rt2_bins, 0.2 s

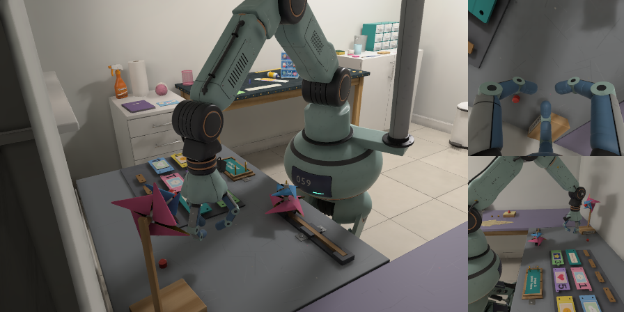R 528 13 845, 0 0 -100, 21 98 0, 31, tips 0 -23 133, 21 12 133, -21 11 132. Base. Camera 959 472 1301, -69 -60 -41, -64 77 -4

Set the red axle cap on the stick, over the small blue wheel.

0 160 114 120 128 128 128 198 128 128 128 128 128 128 128 128 128 128 128 128
